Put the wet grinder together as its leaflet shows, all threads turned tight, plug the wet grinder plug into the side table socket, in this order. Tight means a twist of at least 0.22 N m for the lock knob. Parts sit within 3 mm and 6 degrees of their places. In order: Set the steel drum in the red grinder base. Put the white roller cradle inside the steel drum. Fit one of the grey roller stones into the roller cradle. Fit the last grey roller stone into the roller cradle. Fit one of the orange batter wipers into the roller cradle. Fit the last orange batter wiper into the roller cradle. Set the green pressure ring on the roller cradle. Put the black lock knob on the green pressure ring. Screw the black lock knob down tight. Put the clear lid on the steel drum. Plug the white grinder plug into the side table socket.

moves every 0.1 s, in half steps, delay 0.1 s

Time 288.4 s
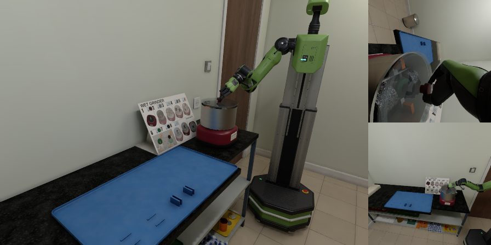C519 R558571577434572520471499404016t515525624i516567625m507545563r490543556e621563653

R502510502498498500500
R500510502
R500510500
R500510500
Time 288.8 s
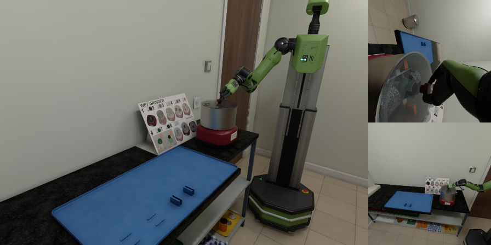C519 R558574577434572518471498404016t515525624i516567625m507545563r490543556e622564654

R502506500
hold
Rt503517496i502484495
hold
Rt502512498i501489497
Rt500503499i500497499
R500498498t500499500i500501500
R500492498t500498500i501502500
